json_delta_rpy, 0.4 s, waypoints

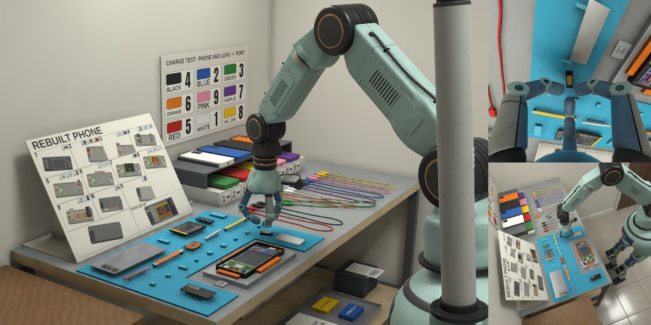R 490 -149 27, 0 0 -100, 23 97 0, 17, tips 0 -17 133, 14 8 132, -14 8 132. Base. Camera -320 1192 614, 53 -81 -26, -84 -55 1

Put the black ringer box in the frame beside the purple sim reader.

{"arm": {"position": {"x": 0.2, "y": -0.2, "z": -23.1}, "rotation": {"roll": -0.2, "pitch": -0.5, "yaw": 0.0}, "thumb": {"thumb_x": 0.0, "thumb_y": 0.0, "thumb_z": -0.1}, "index": {"index_x": 0.1, "index_y": 0.1, "index_z": -0.1}, "middle": {"middle_x": 0.3, "middle_y": -0.1, "middle_z": -0.2}}}
